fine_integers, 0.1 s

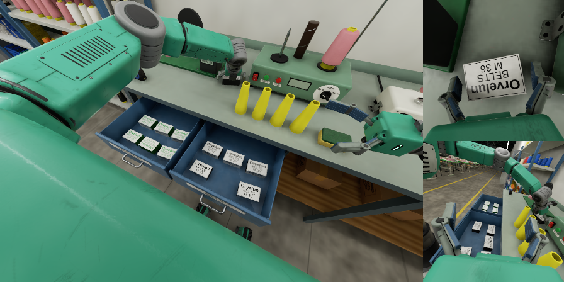R 417 -113 1061, -11 99 -7, 99 11 -1, 116. L 774 247 867, 53 22 -82, 38 -92 0, 116. Base. Camera 109 31 1302, 50 25 -83, 45 -90 0
41665,-11310,106141,-11813,-13046,-10862,11600,77425,24719,86654,-28373,-5639,-8938,11600,0,0,0

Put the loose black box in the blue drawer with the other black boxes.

41685,-11298,106126,-11826,-13059,-10854,11600,77407,24770,86688,-28377,-5636,-8935,8996,3,-9,-2
